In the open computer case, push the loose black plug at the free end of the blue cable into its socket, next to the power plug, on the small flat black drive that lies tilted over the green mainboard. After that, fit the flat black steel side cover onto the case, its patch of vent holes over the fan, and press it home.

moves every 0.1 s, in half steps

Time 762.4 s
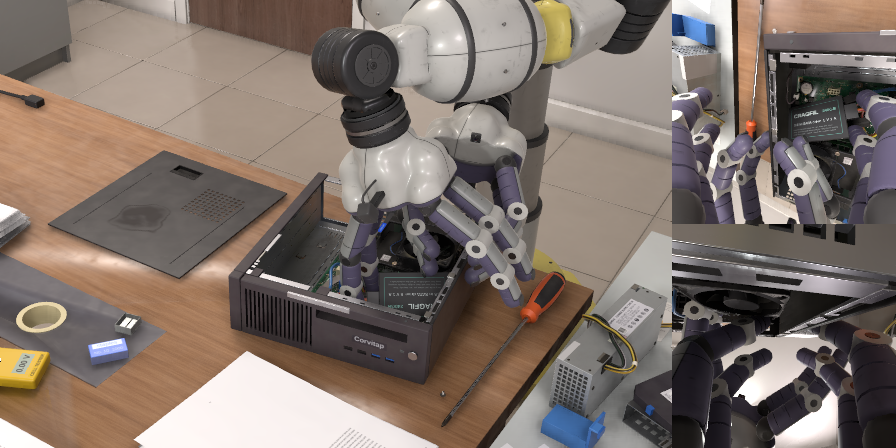C534 R543706541479550416597506478037t530469734i529532734m471532734r471468734e491632701 L537711532536592488415538537202t530616734i529385734m471384734r471615734e605637606

Rt500497501
L513512500
L513512500498502488500
Rt500496501
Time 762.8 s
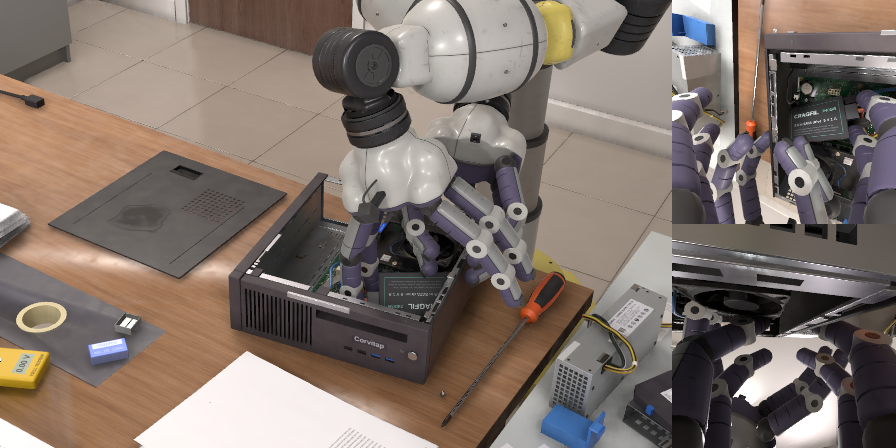C534 R543706541479550416597506478038t529469734i529532734m471532734r471468734e491632701 L537711531536592487415538537202t529617734i529385734m471384734r471615734e606637606

Rt501496502 Lt500489504
hold
hold
Lt499488504
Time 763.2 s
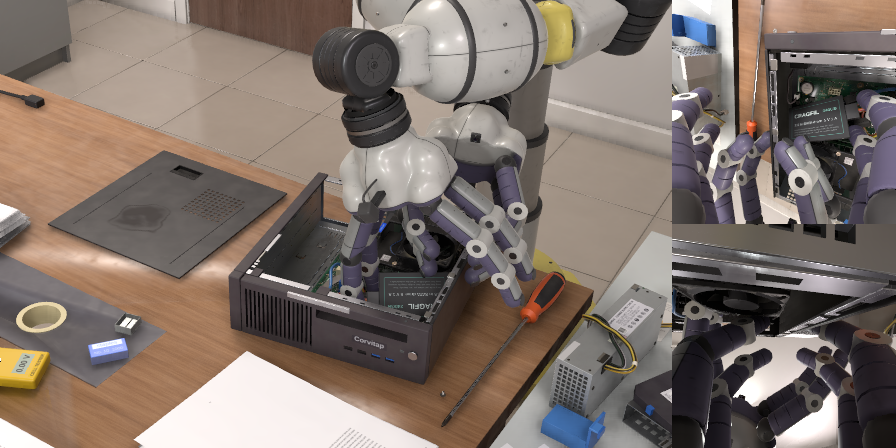C534 R543706541479550416597505478038t530468735i529532734m471532734r471468734e491632701 L537711531536592487415538537202t530617734i529385734m471384734r471615734e606637606

Rt500496501
R494506499 L513514500498500488500
L514516498t499488504
R493506498 L516518500498502486500t499487504
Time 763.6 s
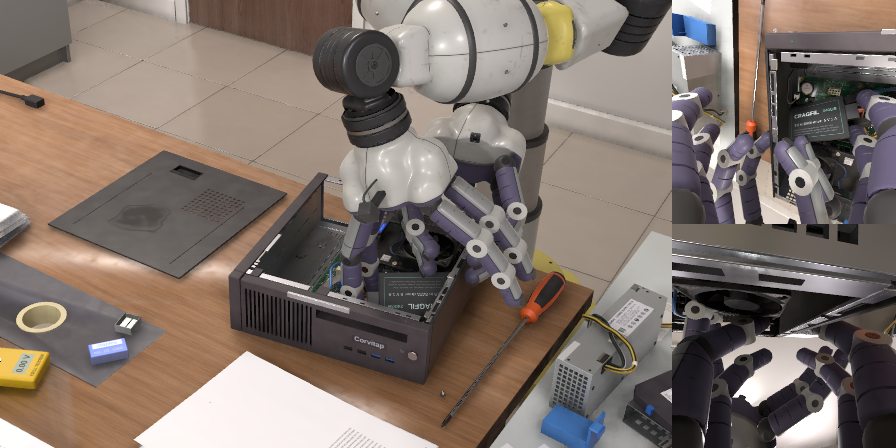C534 R543706541479550416598505478039t529468735i529532734m471532734r471468734e491632701 L537711532536592487415538537202t530617734i529385734m471384734r471615734e606637606

R493506498t501496501 L517518499
R492506499i500500501 L517520499497500484500
L518522500
R492508499 L518524500t499486504e471512522
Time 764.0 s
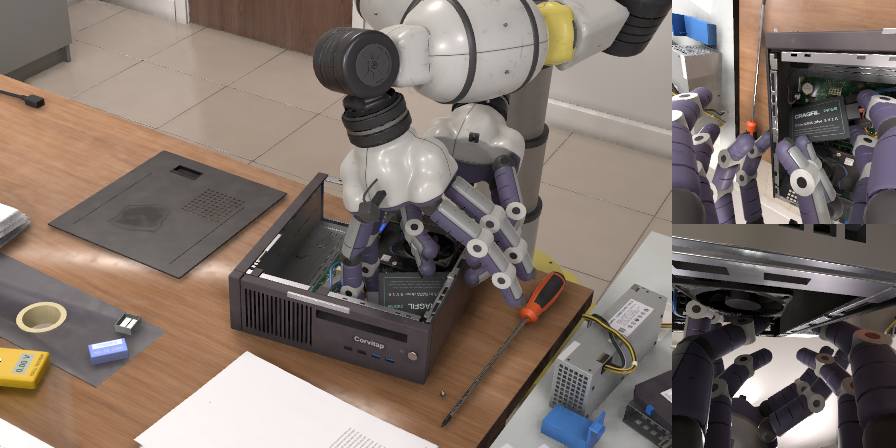C534 R542706541479550416598505479040t530468735i529533735m471532734r471468734e491632701 L537711532536592487415539537202t530617734i529385734m471384734r471615734e607637605

R492508499 L520526499497502481500
L521526500
R492508499i500499499 L521528500496502480500t498484505
R492508499i500498499 L521530500495502478500t498483505
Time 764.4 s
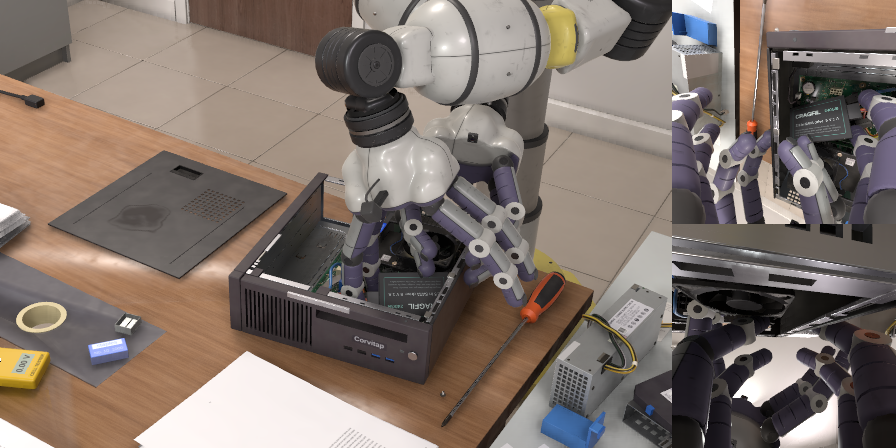C534 R542706541479550416598505479040t530468735i529534735m471532734r471468734e490632701 L538711532536592487415538537202t530618733i529385734m471384734r471616734e608639605

R489508499 L521530500
Lt498482506r500498501
R492508499i500497499 Lt498481506
L521530500496502477500
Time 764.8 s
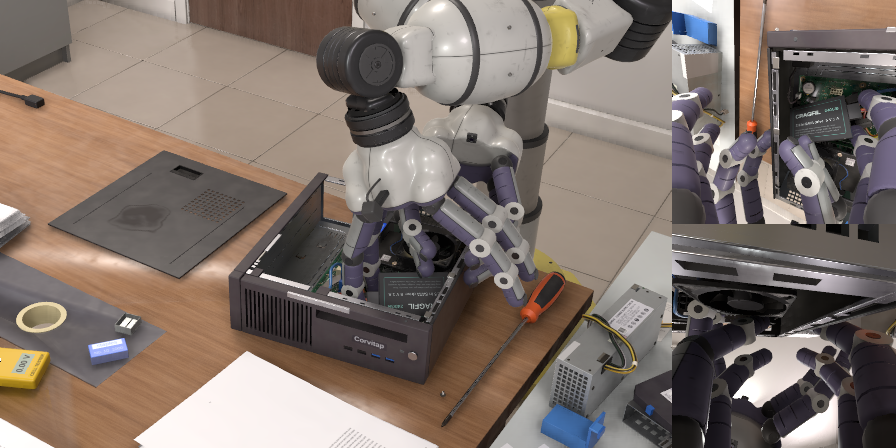C534 R542706541479550416598505479041t530468735i529534735m471532734r471468734e490632701 L538711532536592487415538536202t530618733i529385734m471384734r471616734e608639605

Ri500496499 Lt498480506
Lt497480506
Ri500495499 Lt497479506r500498501
L522530498
Rt500495501 Lt497478507
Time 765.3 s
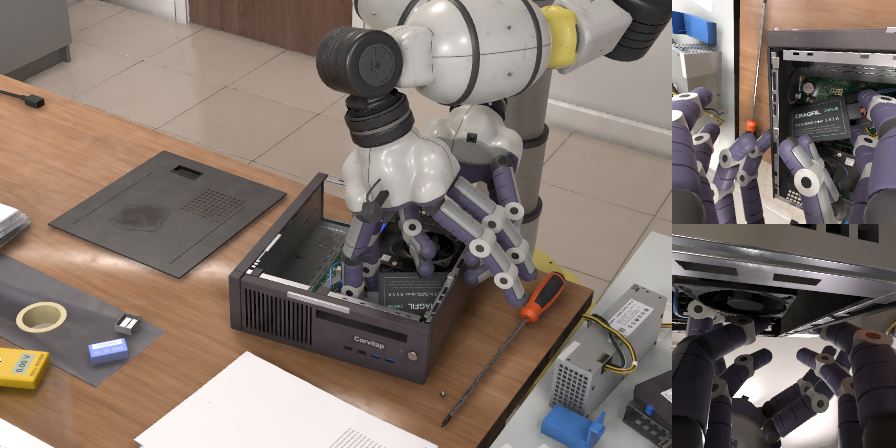C534 R542706541479550416598505479041t530468735i529534735m471532734r471468734e490632701 L538711532536592487415538536202t530618734i529385734m471384734r471616734e608639605

Ri500494498 L523530496r500497502
Lt497477507
hold
R489508499t501496501 L523530496
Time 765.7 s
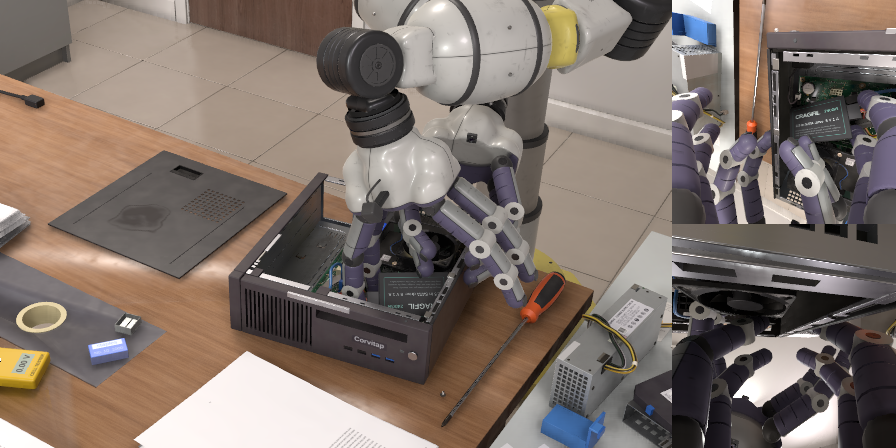C534 R542707541479550416598505479041t529467735i529534735m471532734r471468734e490632701 L538711531536593487415538537202t529617734i529385734m471384734r471616735e608639605

Ri500494499 Lt498476507
L525530495r500497501
Ri500493498 Lt498475507
Ri500492498 Lr500497500
L524530498
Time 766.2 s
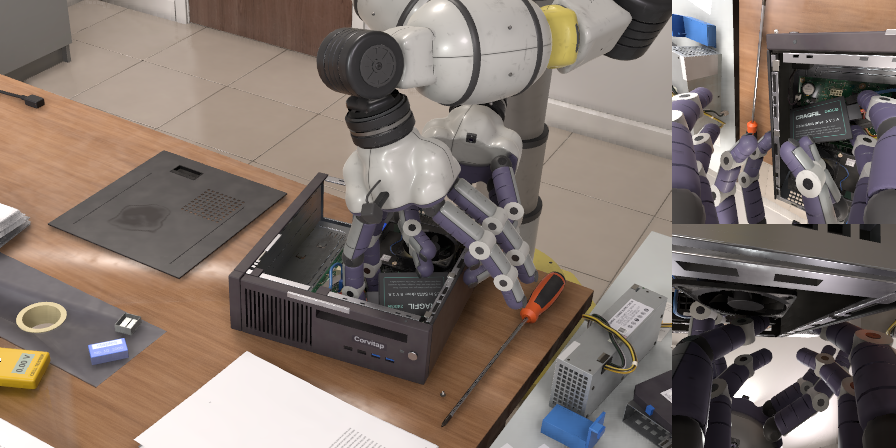C534 R542706541479550416598505479041t529467734i529534735m471532734r471468734e490632701 L538711531536593487415538537202t529617734i529385734m471384734r471615735e607639605

Rt501496501 Lt499474507
Ri500492498
Ri500491498 L524530498495500475500t499473507
L526530497r500499501
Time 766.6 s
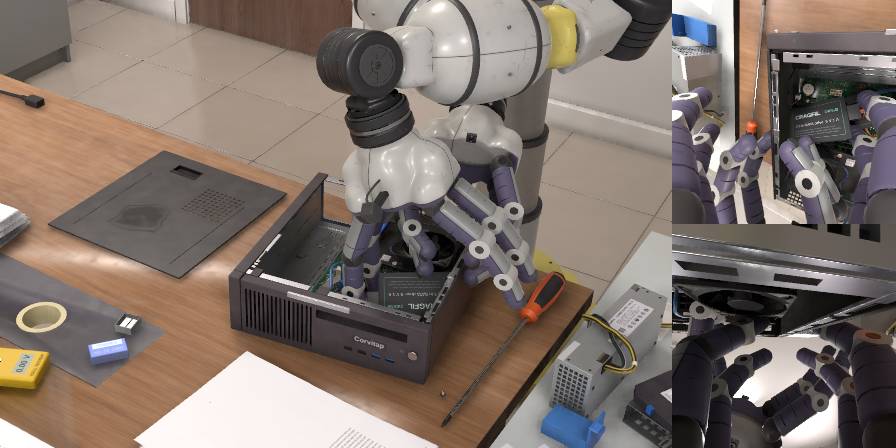C534 R542706541479550416598505479041t529467734i529534735m471532734r471468734e490632701 L538711531536592487415538537202t529617734i529385734m471384734r471614735e608639605

Lt499473507r500500501
L529530497t499473507
Ri500491498 Lt499472507
R487508500t501497501 L529530497
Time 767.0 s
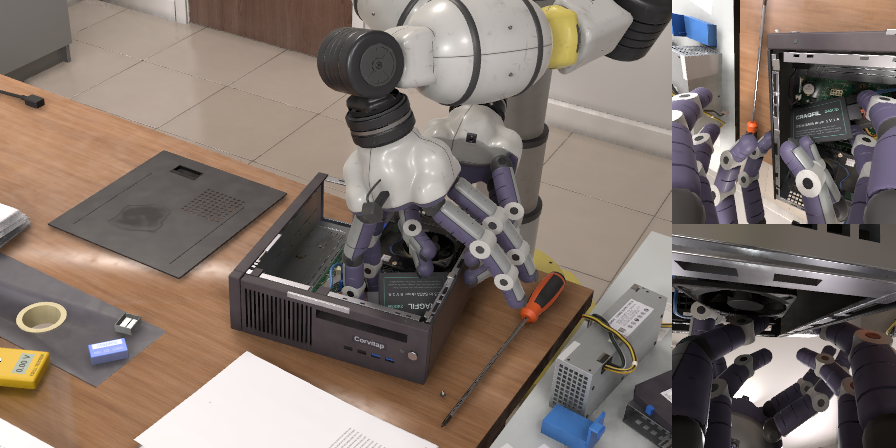C534 R542706541479550416598505479041t529467734i529534735m471532734r471468734e490632701 L538711531536593487415538537202t529617734i529385734m471384734r471614735e608639605

Ri500490497 L529530497494500474500t499471507r500501500
R486508499 L530530498
L531532497r500501499
Ri500489497 Lt499470507
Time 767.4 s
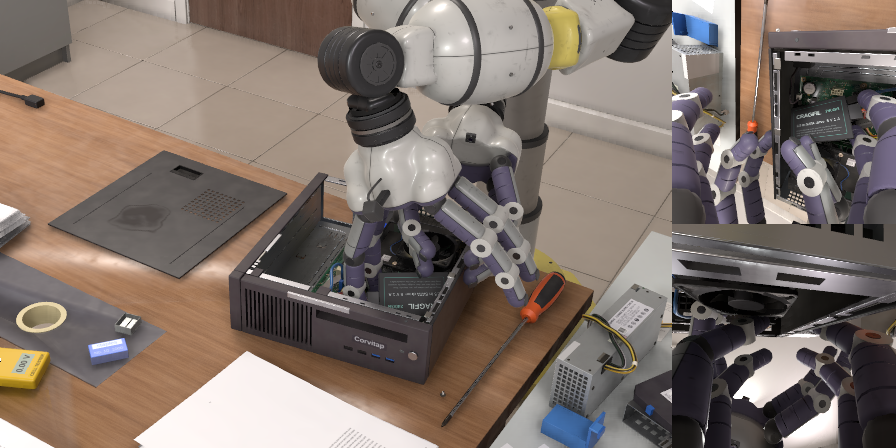C534 R542706541480550416598505479041t530468734i529534735m471532734r471468734e490632701 L538711531536592486415538536202t530617734i529385734m471384734r471615735e609639604

hold
Ri500488497 Lt498469507
hold
Ri500487497 L527530495
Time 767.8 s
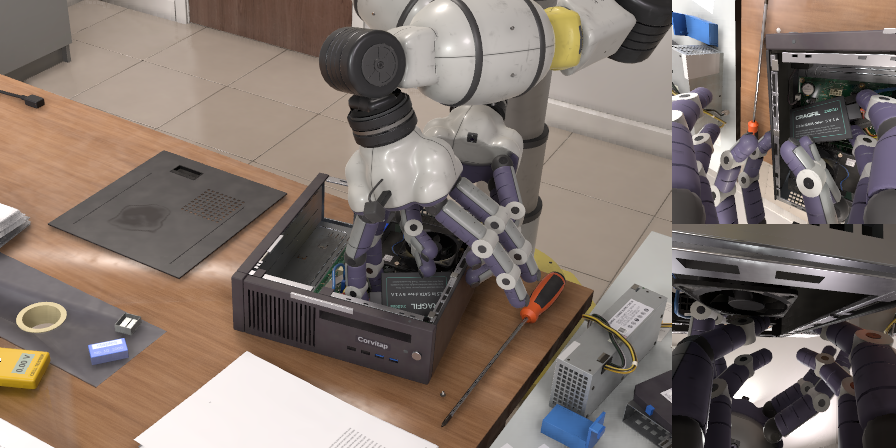C534 R542706541480550416598504479041t530468734i529534735m471532734r471468734e490632701 L539711531536592486415538537202t530616734i529385734m471384734r471614735e609639604

hold
Rt501495502i500486497 Lr500502500
Lr500503499
Ri500485496 Lt498471507
Lr500504499
Rt501494501i500484495
L526532497r500505499
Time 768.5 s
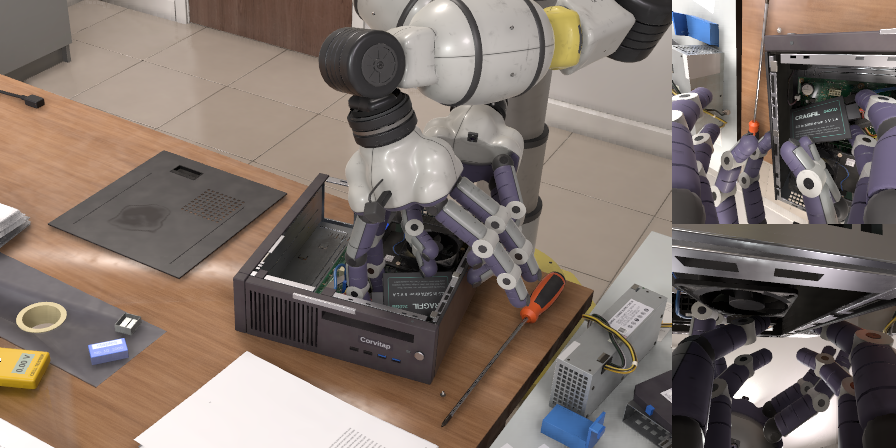C534 R543706541480550416598504479041t530469734i529535735m471532734r471468734e490632701 L539711531536592486415539537202t530615735i529385734m471384734r471614735e609639604

Rt501493501i500483495 L527532498
Rt501493502 Lt498472507
Ri500482495 L527534498494500474500r500505498
L526534499r500506498
